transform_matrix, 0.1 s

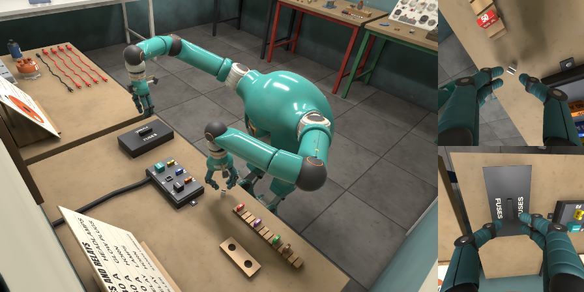R 562 -254 951, -1 8 -100, -17 98 8, 27, tips 0 -23 146, 12 22 147, -12 22 147. L 458 171 857, -11 11 -99, 91 -38 -15, 26, tips 0 22 146, 12 -20 146, -12 -21 146. Base. Camera 906 717 1641, -46 -60 -65, -82 57 6
right matrix: -0.985 -0.170 -0.007 0.562 -0.170 0.982 0.077 -0.254 -0.006 0.077 -0.997 0.951; gripper: 0.027; thumb: 0.000 -0.023 0.146; index: 0.012 0.022 0.147; middle: -0.012 0.022 0.147
left matrix: 0.393 0.913 -0.110 0.458 0.917 -0.381 0.115 0.171 0.063 -0.146 -0.987 0.857; gripper: 0.026; thumb: 0.000 0.022 0.146; index: 0.012 -0.020 0.146; middle: -0.012 -0.021 0.146
base: 0.000 0.000 0.000

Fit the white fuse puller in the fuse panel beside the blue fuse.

right matrix: -0.985 -0.170 -0.007 0.562 -0.170 0.982 0.077 -0.254 -0.006 0.077 -0.997 0.952
left matrix: 0.327 0.938 -0.116 0.460 0.941 -0.313 0.126 0.170 0.082 -0.150 -0.985 0.843; index: 0.012 -0.021 0.146; middle: -0.012 -0.020 0.147
